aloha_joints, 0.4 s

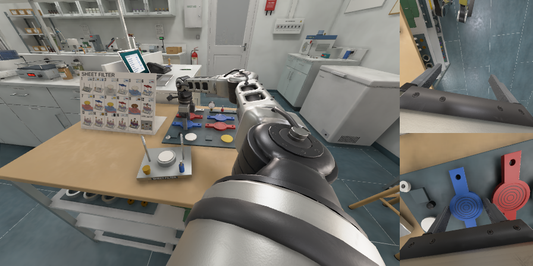R joints 97 72 -108 60 -82 81 -35, 431 -585 830, 0 0 -100, 37 -93 0, 75. L joints 136 40 -98 82 123 -115 47, 406 224 1171, 0 0 -100, 0 100 0, 110. Torso joints 322. Base. Head -62 36. Camera 81 -77 1211, 38 -71 -59, -88 -47 0
[2.372, 0.700, -1.719, 1.428, 2.151, -2.014, 0.818, 1.00, 1.686, 1.264, -1.888, 1.046, -1.433, 1.409, -0.615, 0.68, 0.322, 0.000, 0.000, 0.000, -1.082, 0.629]

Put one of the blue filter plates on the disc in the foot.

[2.373, 0.701, -1.719, 1.429, 2.151, -2.014, 0.818, 1.00, 1.706, 1.276, -1.882, 1.077, -1.446, 1.429, -0.603, 0.56, 0.322, 0.000, 0.000, 0.000, -1.082, 0.629]
